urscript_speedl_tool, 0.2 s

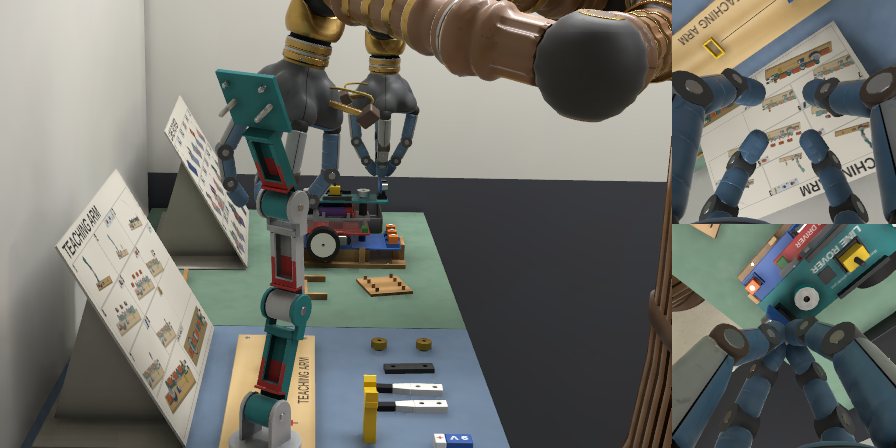R 98 463 2107, 0 100 0, -2 0 100, 5, tips 0 -11 181, 12 1 181, 0 15 180, -11 1 181. L -79 355 1401, -24 97 -4, 23 2 -97, 51, tips 0 35 179, 35 0 179, 0 -35 178, -35 0 179. Base. Camera 652, 1 27 96, 100 -2 0

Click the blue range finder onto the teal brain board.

speedl(in_tool([-0.001, -0.002, 0.021, 0.00, 0.00, 0.00]), a=5) # right
rq_move(255) # right
set_thumb([0.000, 0.000, 0.000]) # right
set_index([0.000, 0.000, 0.000]) # right
set_middle([0.001, -0.013, -0.001]) # right
set_ring([0.000, 0.000, 0.000]) # right
speedl(in_tool([0.000, 0.000, 0.000, 0.00, 0.00, 0.00]), a=5) # left
rq_move(189) # left
set_thumb([0.000, 0.000, 0.000]) # left
set_index([0.000, 0.000, 0.000]) # left
set_middle([0.000, 0.000, 0.000]) # left
set_ring([0.000, 0.000, 0.000]) # left
set_base([0.000, 0.000, 0.00])
